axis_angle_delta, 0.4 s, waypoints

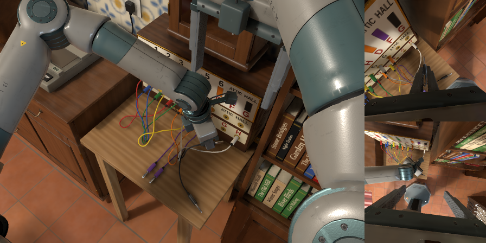R 529 -61 550, 0 0 -100, 6 -100 0, 128. L 630 16 173, 26 -11 -96, -54 -84 -5, 12. Base. Camera 183 -230 917, 48 37 -79, 64 -77 3

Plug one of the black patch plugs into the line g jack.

right position: 0.0 0.0 0.0
left position: 7.0 2.7 -5.5; rotation: -0.14 -0.27 0.95 36.4; gripper: 0.0
base: 0.0 0.0 0.0
